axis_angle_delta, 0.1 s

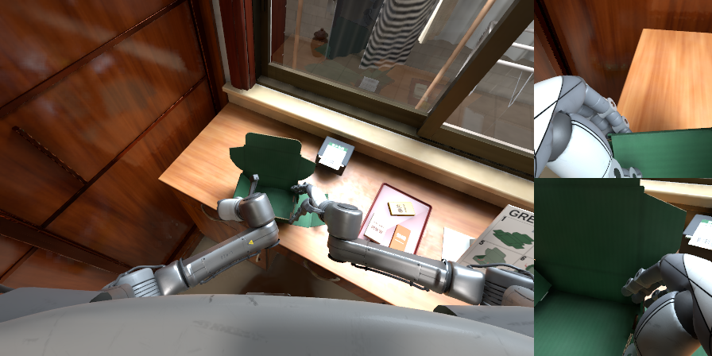R 475 -74 82, 5 59 -81, 98 -18 -8, 104, tips 9 -10 133, 25 112 135, 7 113 135, -12 114 131. L 485 124 47, 47 -11 -88, 8 -98 17, 28, tips 15 -29 134, 25 -72 135, 7 -76 136, -12 -69 131. Base. Head 2 58. Camera 123 1 815, 53 2 -85, 4 -100 0

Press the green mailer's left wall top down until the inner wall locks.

right position: -0.2 0.2 -0.4; rotation: -0.19 -0.73 -0.65 3.3; thumb: 0.0 0.0 0.1; middle: 0.0 0.0 0.0; ring: 0.0 -0.1 0.0
left position: 0.0 0.0 0.0; gripper: 1.3; thumb: -0.1 -0.3 -0.1; index: 0.0 0.1 0.0; middle: -0.1 0.3 -0.1; ring: 0.0 0.0 0.0
base: 0.0 0.0 0.0
